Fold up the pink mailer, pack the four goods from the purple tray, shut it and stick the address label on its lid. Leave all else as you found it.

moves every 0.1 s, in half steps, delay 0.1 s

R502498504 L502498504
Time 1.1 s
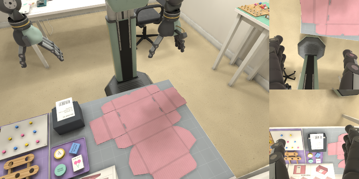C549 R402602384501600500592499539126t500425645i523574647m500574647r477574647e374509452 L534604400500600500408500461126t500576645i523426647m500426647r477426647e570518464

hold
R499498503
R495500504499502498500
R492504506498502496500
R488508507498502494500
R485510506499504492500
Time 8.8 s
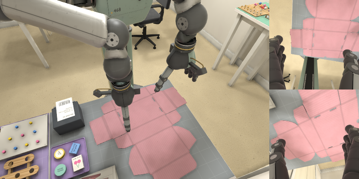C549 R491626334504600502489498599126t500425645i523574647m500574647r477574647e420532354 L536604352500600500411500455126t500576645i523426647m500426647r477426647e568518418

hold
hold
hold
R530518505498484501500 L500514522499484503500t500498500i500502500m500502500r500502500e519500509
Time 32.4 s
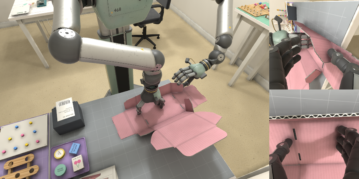C549 R517664363501600500589499546099t500441645i523558646m500557646r477558646e449565351 L557652389419544462539590519060t500540645i523462647m500462647r477462647e620581483

L461502449
L448504464
Rt500502500i500495501 L443504483
L441502499
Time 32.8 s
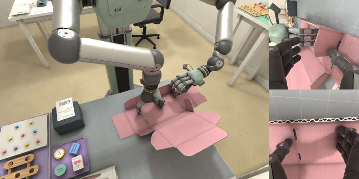C549 R517664363501600500589499546099t500441645i523558647m500558647r477558646e449565351 L549652379419544462540590519060t500540645i523462647m500462647r477462647e618585475

L445502513
L474498496
Rt500502501 L519492457
Rt500501501 L557488450
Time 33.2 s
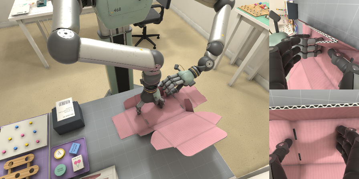C549 R517664363502600500589498546099t500441645i523558647m500558647r477558646e449565351 L542652376419544461540590519060t500540645i523462647m500462647r477462647e617587472

Ri500496501m500503500 L582490483501500497500
L593492519503500497500t500503500i500496500m500497500r500496500e515466520
L598492536502500495500t500507500i500493500m500493500r500493500
L596490537t500510500i500490500m500490500r500490500
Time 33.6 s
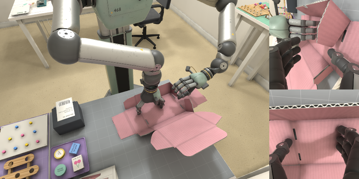C549 R517664363501600500589499546099t500441645i523558647m500557647r477558646e449565351 L559650376420546462541589520062t500541645i523461647m500461647r477461647e620580475

Rm500503499 L598492536t500512500i500488500m500488500r500489500
L592496532t500512500i500489500m500489500r500489500
L589500531
Rt500501500i500497501m500501500 L577510528499500503500
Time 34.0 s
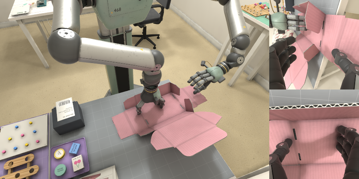C549 R517664363501600500589499546101t500441645i523557647m500559646r477558646e449565351 L580649384420546462542589520087t500553645i523448647m500448647r477448647e621576480

Rm500499500 L559524525498500505500
Rt500501500 L533528516498500505500
Rm500498500 L509522507
Ri500498501 L496516500499500503500
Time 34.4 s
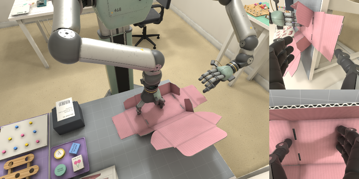C549 R517664363501600501589499546101t500440645i523557646m500559646r477558646e449565351 L591654388419543461539590518092t500556645i523446647m500446647r477446647e621578479

L493514499
L495514498499500503500
L495514498
Ri500498501 L493510499
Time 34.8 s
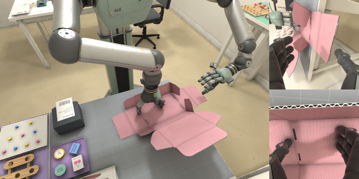C549 R517664363501600501589499546100t500440645i523557646m500558646r477558646e449565351 L591657388418541461537591518092t500556645i523446647m500446647r477446647e620580477

hold
L497500499
Rm500499501
hold
Ri500499502 L490498496498500501500
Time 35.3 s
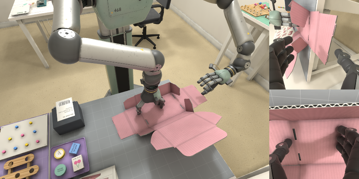C549 R517664363501600500589499546100t500440645i523557646m500558646r477558646e449565351 L590658388418541461537591518092t500556645i523446647m500446647r477446647e620581477

Rt500500501 L478498490497500503500
L470500485
Ri500499501 L467500484500500504500
L476484489497500508500
